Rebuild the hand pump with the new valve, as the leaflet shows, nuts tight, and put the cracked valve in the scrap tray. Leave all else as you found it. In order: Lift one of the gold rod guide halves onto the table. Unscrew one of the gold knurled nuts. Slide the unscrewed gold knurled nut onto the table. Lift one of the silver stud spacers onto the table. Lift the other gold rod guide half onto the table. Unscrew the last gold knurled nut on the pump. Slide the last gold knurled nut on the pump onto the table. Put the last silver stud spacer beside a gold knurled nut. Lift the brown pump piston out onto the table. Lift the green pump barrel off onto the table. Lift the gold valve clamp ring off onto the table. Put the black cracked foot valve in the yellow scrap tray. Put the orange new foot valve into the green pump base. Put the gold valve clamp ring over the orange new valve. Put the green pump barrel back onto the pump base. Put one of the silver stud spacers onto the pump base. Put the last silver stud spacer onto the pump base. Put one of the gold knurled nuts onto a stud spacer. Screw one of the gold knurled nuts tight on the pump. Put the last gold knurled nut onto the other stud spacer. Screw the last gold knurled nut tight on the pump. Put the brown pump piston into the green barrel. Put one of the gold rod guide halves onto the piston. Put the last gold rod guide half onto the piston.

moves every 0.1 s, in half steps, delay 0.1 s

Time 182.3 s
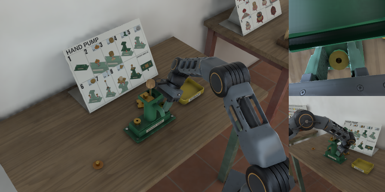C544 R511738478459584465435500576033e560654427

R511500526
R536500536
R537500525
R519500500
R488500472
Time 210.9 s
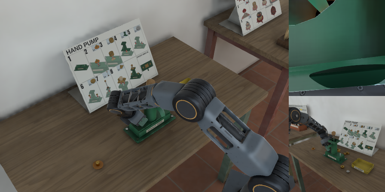C544 R493738462542584535565500424034e531652402

R463500462
R466500470
R483500489
R496500501
R499500503
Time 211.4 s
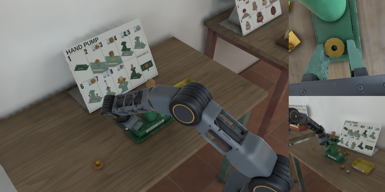C544 R487737458541584535565500424033e528654400

hold
hold
R497500503
R499500509
R518500526
R537500538
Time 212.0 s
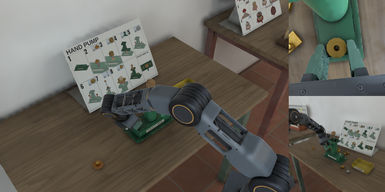C544 R488737459542584535565500424034e529654401

R537500525
R519500500
R488500472
R463498462
R463500475
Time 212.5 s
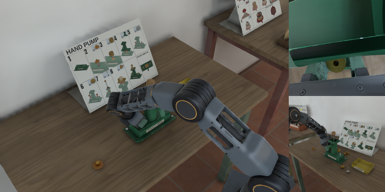C544 R490737459541584535565500424034e530652401

R481500500
R512500528
R539500537
R537500525
R519500500
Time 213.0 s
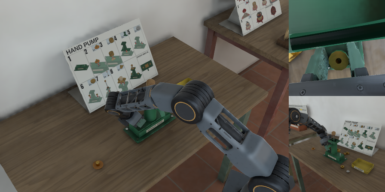C544 R493738463542584535565500424033e531653403

R488500472
R463498462
R463500475
R480500498
R514500527
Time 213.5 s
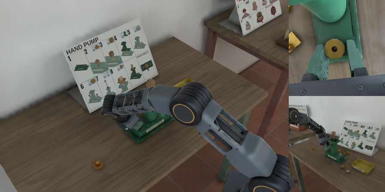C544 R487737458542584535565500424033e528654401

R537500538
R536500523
R519500500
R489500474
R463500462
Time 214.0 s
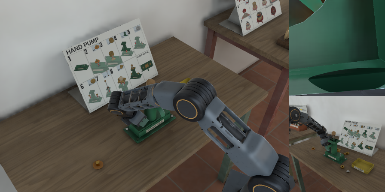C544 R492737461541584535565500424034e531652402

R463500473
R480500498
R512500528
R537500538
R537500525
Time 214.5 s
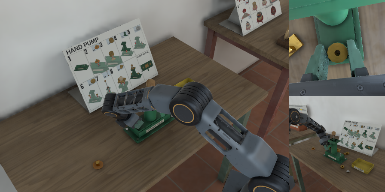C544 R491737461542584535565500424034e530654402

R521500499
R488500472
R463498462
R466500476
R484500502
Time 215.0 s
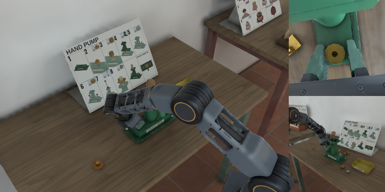C544 R488737458542584536565500424033e529653400

R512500528
R536500536
R536500523
R519500500
R488500472
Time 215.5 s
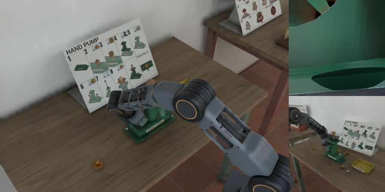C544 R493737462542584535565500424033e531652402

R464498464
R472498476
R494494500
R512486515
R514482516
